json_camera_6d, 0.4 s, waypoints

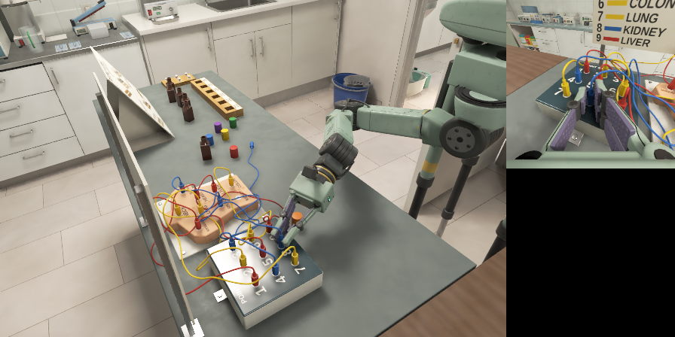R 64 142 691, -57 74 -36, -79 -35 51, 12. Base. Camera 611, -7 -79 -60
{"arm": {"position": [0.064, 0.142, 0.691], "rotation": [-0.253, -0.575, -0.778, -0.785, -0.348, 0.512], "gripper": 0.012}, "base": [0.000, 0.000, 0.000]}

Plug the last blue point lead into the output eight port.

{"arm": {"position": [0.065, 0.143, 0.692], "rotation": [-0.257, -0.572, -0.779, -0.785, -0.346, 0.514], "gripper": 0.022}, "base": [0.000, 0.000, 0.000]}
